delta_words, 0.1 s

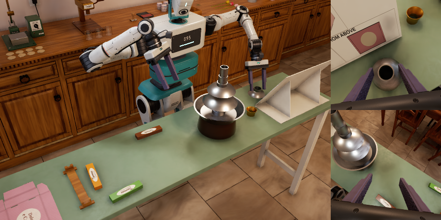R 27 694 1161, 41 88 -24, -51 0 -86, 76. L 560 976 1563, 10 89 -45, -98 0 -21, 70. Base. Camera 1017, 0 59 81, 100 0 0

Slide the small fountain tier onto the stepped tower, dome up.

R right 0 L right 0 tipaway 0 close 40 B500500500
